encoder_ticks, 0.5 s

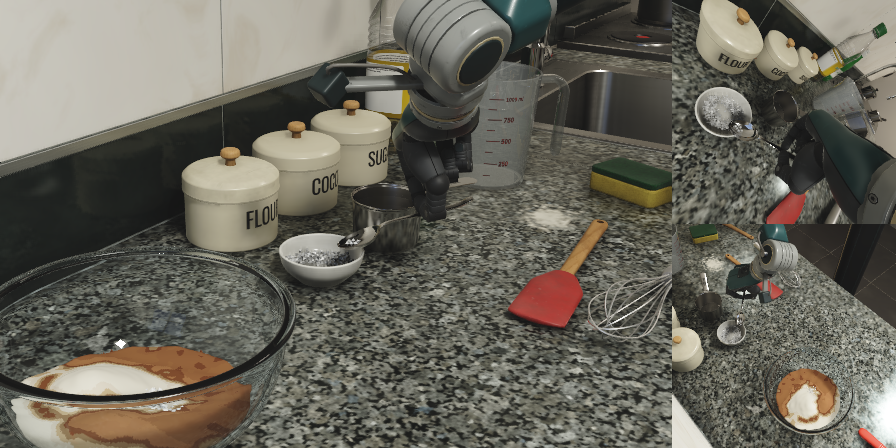R joints 98 68 -115 88 65 -96 113, 475 -495 67, -17 4 -98, -8 -100 -3, 0, tips 17 37 106, 19 53 107, 6 45 63, -10 43 56, -22 41 51. Torso joints 748. Camera 747 263 391, -21 -90 -38, -98 22 2
3166,2824,740,3054,2786,956,3333,0,17,37,106,19,53,107,6,45,63,-10,43,56,-22,41,51,748

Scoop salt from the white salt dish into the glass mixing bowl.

3123,2638,725,2719,2921,839,3149,0,18,41,104,19,49,105,6,45,63,-10,43,56,-22,41,51,749
